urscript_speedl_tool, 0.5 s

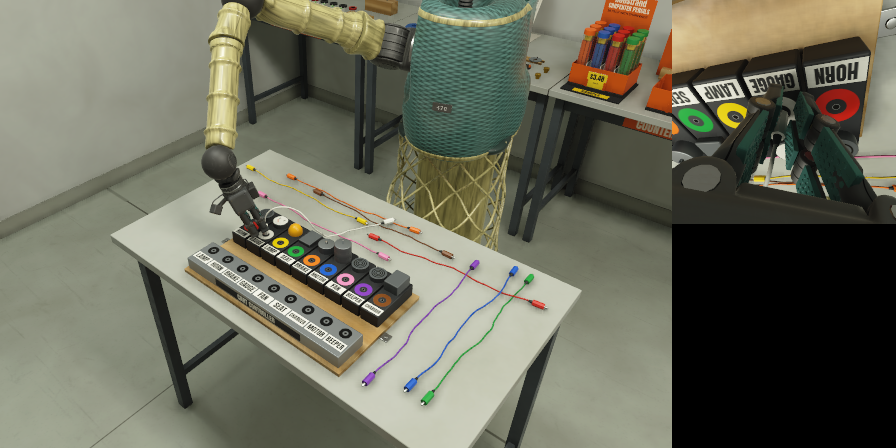R -227 950 1251, 31 95 9, -34 2 94, 14. Base. Camera 1034, -1 60 80, 100 1 0

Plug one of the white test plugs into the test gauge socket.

speedl(in_tool([-0.004, 0.000, -0.014, 0.00, 0.00, 0.00]), a=5)
rq_move(255)
set_base([0.000, 0.000, 0.000])
